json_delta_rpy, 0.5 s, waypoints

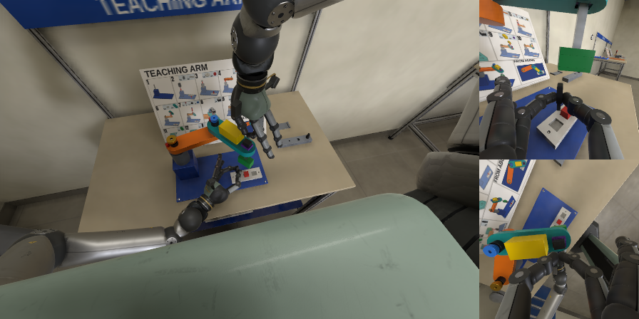R 410 -103 1121, -2 2 -100, -80 -60 0, 0, tips 0 -9 144, 23 90 138, 0 6 146, -23 94 136. L 405 -65 904, 61 -79 -3, -79 -61 1, 3, tips 0 12 145, 23 -84 143, 0 -9 146, -23 -78 145. Base. Camera 119 -15 1487, 49 -11 -86, -22 -98 0

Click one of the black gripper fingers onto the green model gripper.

{"right": {"position": {"x": 0.4, "y": -0.3, "z": -0.2}, "thumb": {"thumb_x": 0.0, "thumb_y": 2.3, "thumb_z": -1.4}, "index": {"index_x": 0.0, "index_y": 0.8, "index_z": -0.9}, "middle": {"middle_x": 0.0, "middle_y": -3.0, "middle_z": -1.0}, "ring": {"ring_x": 0.0, "ring_y": 1.6, "ring_z": -0.9}}, "left": {"position": {"x": 8.0, "y": -10.9, "z": -1.7}, "rotation": {"roll": 0.4, "pitch": 0.0, "yaw": 0.0}, "grip": 0.00, "thumb": {"thumb_x": 0.0, "thumb_y": -11.3, "thumb_z": -5.3}, "index": {"index_x": 0.0, "index_y": -4.4, "index_z": -3.0}, "middle": {"middle_x": 0.0, "middle_y": 17.8, "middle_z": -8.1}, "ring": {"ring_x": 0.0, "ring_y": 0.3, "ring_z": 0.1}}}
